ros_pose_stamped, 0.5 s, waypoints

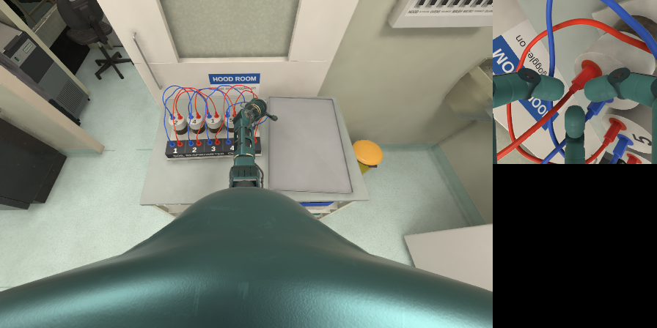R 744 -37 992, 66 4 -75, -47 80 -37, 20, tips 0 -19 137, 16 9 136, -16 9 136. Base. Head 0 63. Camera 94 -1 1683, 45 0 -89, 0 -100 0
pose: {position: {x: 0.7439, y: -0.0367, z: 0.9923}, orientation: {x: -0.301, y: 0.887, z: -0.091, w: 0.340}}
gripper: {position: 0.0205}
thumb: {thumb_x: 0.0000, thumb_y: -0.0193, thumb_z: 0.1365}
index: {index_x: 0.0156, index_y: 0.0090, index_z: 0.1360}
middle: {middle_x: -0.0159, middle_y: 0.0092, middle_z: 0.1358}
base: {forward: 0.0000, left: 0.0000, turn_left: 0.000}
head: {pan: -0.001, tilt: 1.099}

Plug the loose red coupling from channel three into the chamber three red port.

pose: {position: {x: 0.7213, y: -0.0407, z: 1.0246}, orientation: {x: -0.300, y: 0.887, z: -0.091, w: 0.340}}
gripper: {position: 0.0247}
thumb: {thumb_x: 0.0000, thumb_y: -0.0189, thumb_z: 0.1363}
index: {index_x: 0.0202, index_y: 0.0116, index_z: 0.1376}
middle: {middle_x: -0.0167, middle_y: 0.0102, middle_z: 0.1369}
base: {forward: -0.0001, left: 0.0000, turn_left: 0.000}
head: {pan: 0.001, tilt: 1.098}
